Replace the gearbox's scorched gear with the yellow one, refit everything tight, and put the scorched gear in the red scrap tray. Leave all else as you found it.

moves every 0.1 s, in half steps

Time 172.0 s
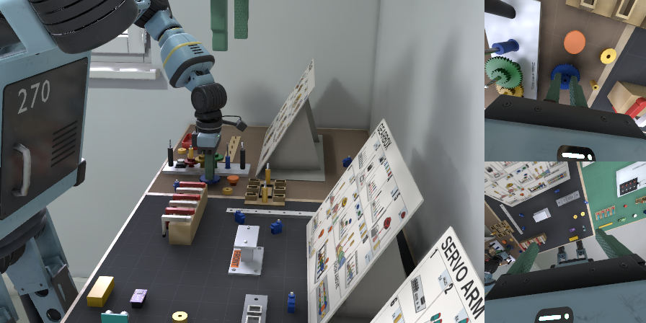C520 R498529462500600500477500403110e460508404 L480640605500600500489500401017e437531638

L500426503
L506416512
L511416525e463452503
L524436549e469470502
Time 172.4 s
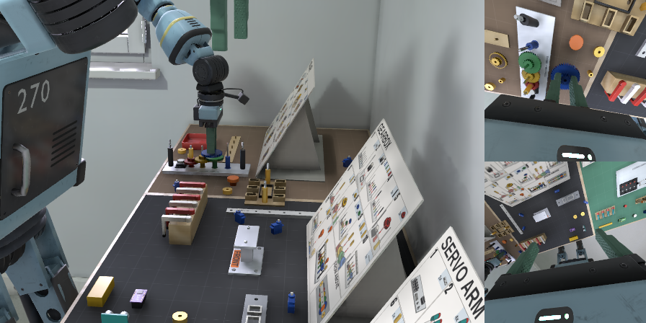C520 R498529462500600500477500403110e460508404 L482622610500600500489500401017e430520639

L534460569
L538482577
L536496573
R500500500 L529500553500500500500
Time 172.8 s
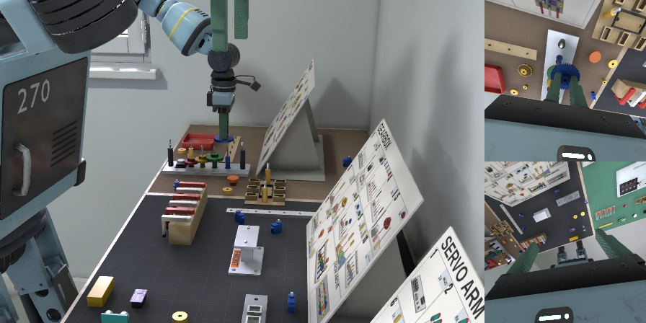C520 R498529462500600500477500403110e460508404 L490618625500600500489500401017e428519639

L517500532
L507500515
hold
hold
hold
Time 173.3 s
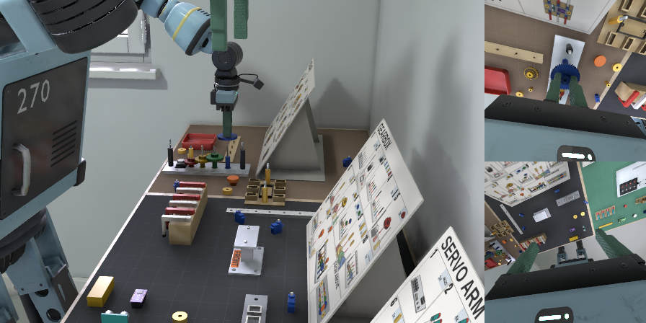C520 R498529462500600500477500403110e460508404 L492618628500600500489500401017e429520639

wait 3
L502506501500502500500
L502514501500504500500
L499516502500506500500
L499516502500506500500
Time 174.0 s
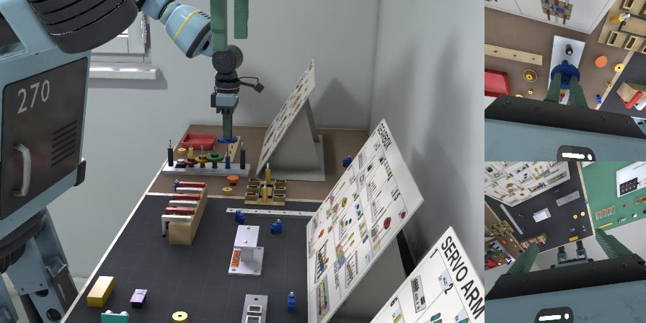C520 R498529462500600500477500403110e460508404 L492621628500600500487500401017e430521639

L502514501
L503510500
hold
L500502500
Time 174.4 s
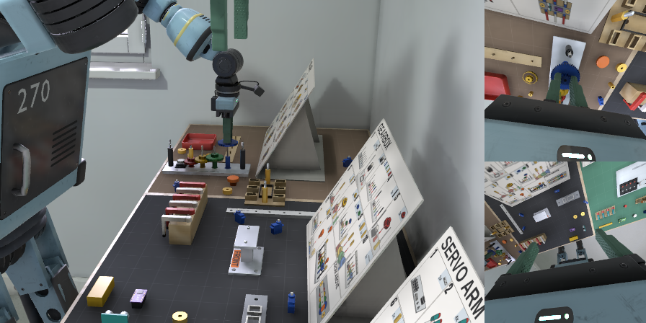C520 R498529462500600500477500403110e460508404 L492623628500600500485500401017e431522639

hold
hold
L500510500
L500522500
L500534500
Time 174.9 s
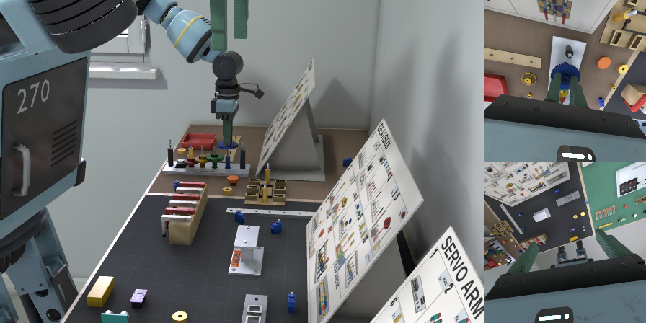C520 R498529462500600500477500403110e460508404 L492625628500600500485500401017e432523639

L500540500
L500532500
L500520500
hold
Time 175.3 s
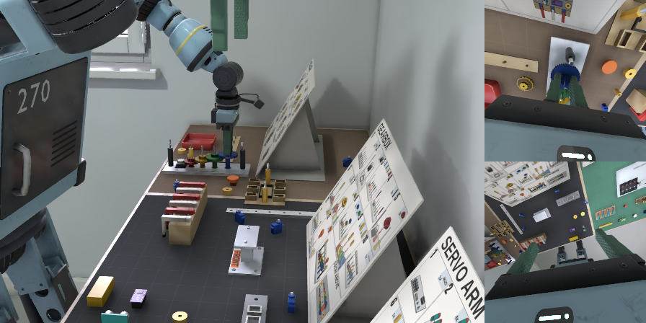C520 R498529462500600500477500403110e460508404 L492632628500600500485500401017e434527639

hold
hold
L499500502500500500515
L499500502500500500514
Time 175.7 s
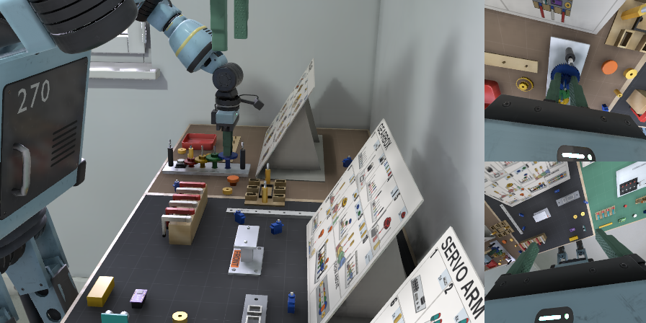C520 R498529462500600500477500403110e460508404 L492633628500600500485500401024e434527639

hold
hold
L500496500
L500484500
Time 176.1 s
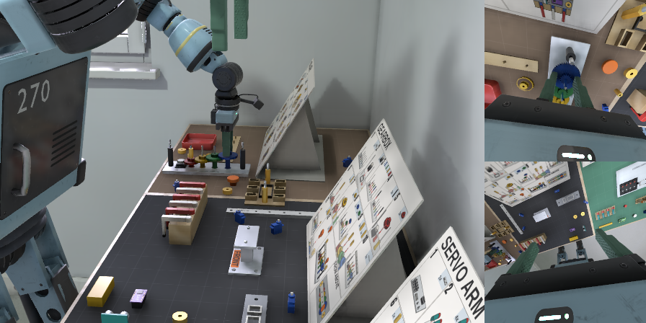C520 R498529462500600500477500403110e460508404 L492632629500600500485500401031e434527639

L501468498
L501450498500498500500
L499448492500498500503
L492464477500498500500
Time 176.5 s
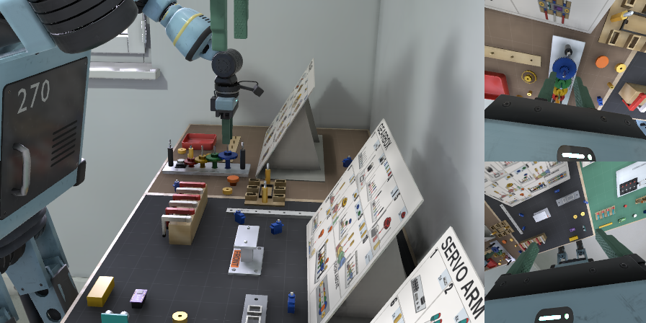C520 R498529462500600500477500403110e460508404 L492622627500600500486500401034e431522639

L483482458500498500495
L477494436
L471502420500498500500
L469510413
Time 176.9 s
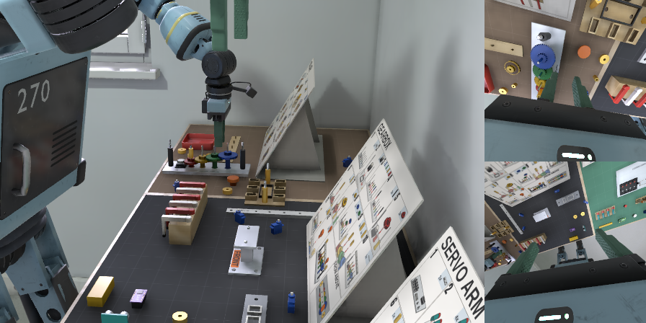C520 R498529462500600500477500403110e460508404 L486621612500600500488500401029e430520639

L469522413
L470538419500498500500
L472548426
L477550439
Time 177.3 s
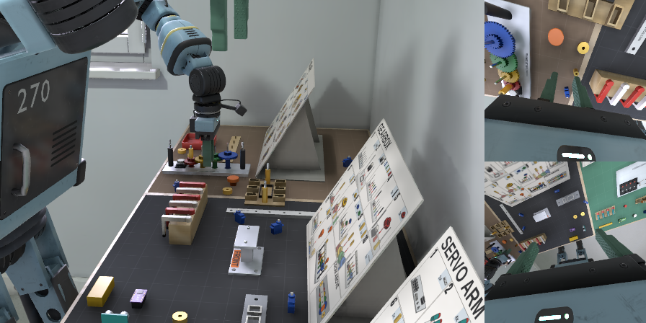C520 R498529462500600500477500403110e460508404 L479629595500600500489500401029e435526639

L483544456499498502500
L488530472
L495516484
L497506493
